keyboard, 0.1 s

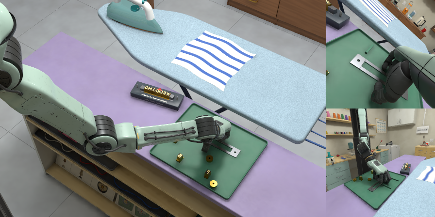R 177 1405 1024, 0 100 0, 55 0 83, 27, tips 22 24 129, 22 88 130, 8 52 90, -13 49 79. Camera 1408, -1 76 65, 100 1 0

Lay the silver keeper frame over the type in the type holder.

> x8 thumb 0 4 0 index 1 -3 0
